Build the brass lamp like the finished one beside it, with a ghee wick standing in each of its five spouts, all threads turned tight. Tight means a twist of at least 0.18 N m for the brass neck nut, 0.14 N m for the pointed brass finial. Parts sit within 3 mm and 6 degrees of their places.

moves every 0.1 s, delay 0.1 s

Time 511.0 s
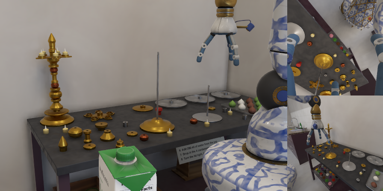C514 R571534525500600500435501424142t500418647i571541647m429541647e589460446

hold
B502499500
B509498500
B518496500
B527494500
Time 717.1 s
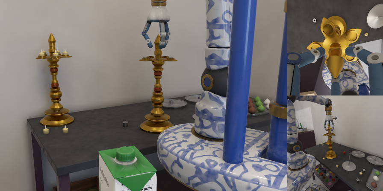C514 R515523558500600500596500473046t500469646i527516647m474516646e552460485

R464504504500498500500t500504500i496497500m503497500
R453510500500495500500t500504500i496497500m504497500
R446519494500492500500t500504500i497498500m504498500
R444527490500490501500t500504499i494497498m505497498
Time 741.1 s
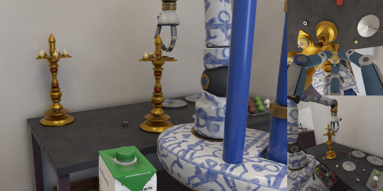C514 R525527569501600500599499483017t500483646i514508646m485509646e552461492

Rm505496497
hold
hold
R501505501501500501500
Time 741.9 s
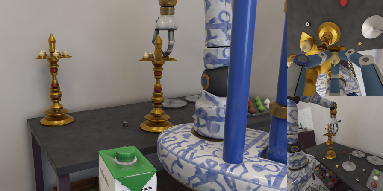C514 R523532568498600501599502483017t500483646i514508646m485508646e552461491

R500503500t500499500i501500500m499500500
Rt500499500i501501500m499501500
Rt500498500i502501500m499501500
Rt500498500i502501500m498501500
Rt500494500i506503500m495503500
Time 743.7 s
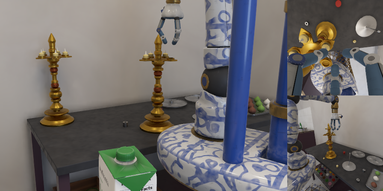C514 R531521571498600501599502483033t500475647i521513646m479512647e553461491

R534530512499500499500
R528527510
R520518506500500499500
R510509503
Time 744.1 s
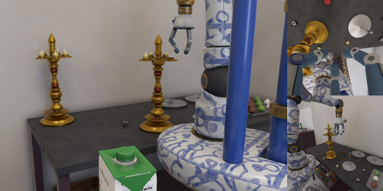C514 R544531575499600500599501483033t500475647i521513646m479512647e554462494

hold
hold
hold
R500500500 B496501500
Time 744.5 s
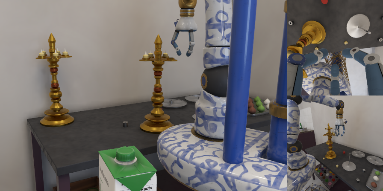C514 R545533575500600500599500483033t500475647i521513646m479512647e554462495

B486505500
B474510500
B467513500
B469512500
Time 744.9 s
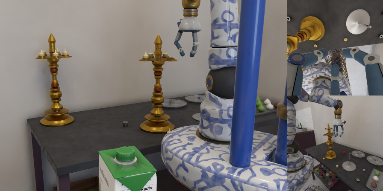C514 R549533568500600500599500483033t500475647i521513646m479512647e557462490

B480508500
hold
hold
hold
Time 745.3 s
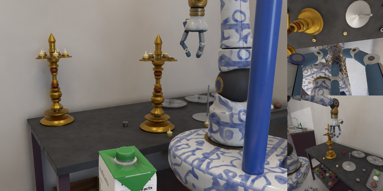C514 R553533561500600500599500483033t500475647i521513646m479512647e562462481

hold
hold
hold
R500505495500492500500
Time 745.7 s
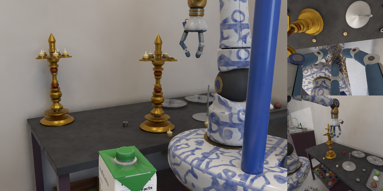C514 R553533562500600500599500483033t500475647i521513646m479512647e561462481

R501511489500483499500
R502519482501472499500
R502525476501462499500
R502530471501455499500
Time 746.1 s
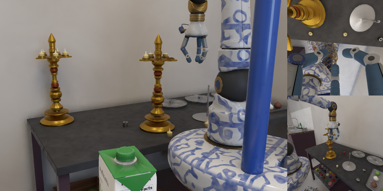C514 R553539556501600501599499515033t500475647i521513646m479512647e562461477

R501532469501452499500
R500534470501451499500
R497537471501451499500
R489542473501451499500
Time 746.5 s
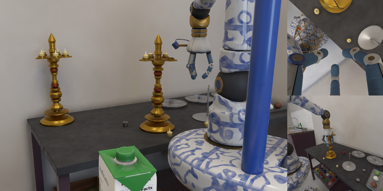C514 R553554543502600503565496576033t500475647i521513646m479512647e564460468

R481546476501451500500
R471549482501456501500
R463549488501463501500
R460547493501470501500
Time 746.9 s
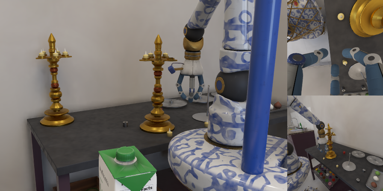C514 R543574534499600505502495600033t500475647i521513646m479512647e563460469

R461542497501475501500
R469531499501482501500
R479521499501489501500
R489510500500494501500
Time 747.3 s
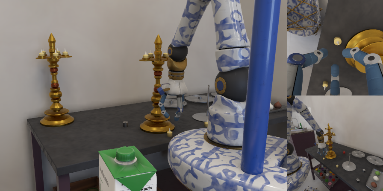C514 R528591533497600506469494595033t500475647i521513646m479512647e554463484

R497503501500498501500
hold
R500499500
R499500500
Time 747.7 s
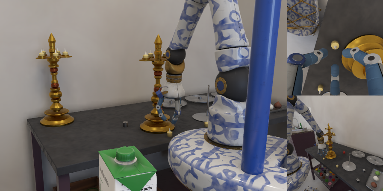C514 R527592533496600506465493594033t500475647i521513646m479512647e552464487

R499507501
R498516502
R498522502
R499524501
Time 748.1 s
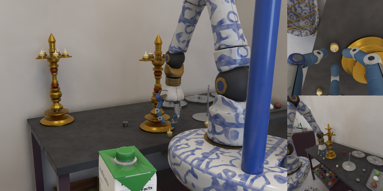C514 R526597533496600506466493594033t500475647i521513646m479512647e551466490

R500522500
R499518500t500503500i498499500m502499500
R499511500t500509500i493496500m507496500
R500505500t500502500i499499500m502499500
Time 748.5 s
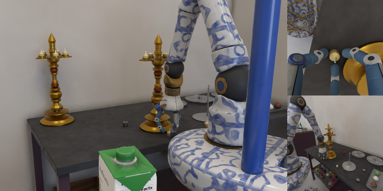C514 R526606533496600506466493594031t500477647i520512646m480512647e546470498

Rt500505498i494496498m506496498
Rt500504500i497498500m503498500
Rm504498500
Rt500499500i501500500m500501500
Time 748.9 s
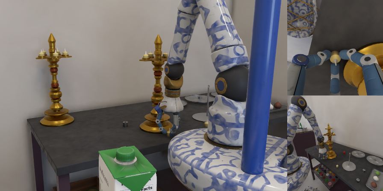C514 R526607533496600506466493594019t500483647i516509646m484509646e546470500

Rt500502498i496498498m504498498
Ri495497497m504497497
Rt500504499i494497498m505497498
hold
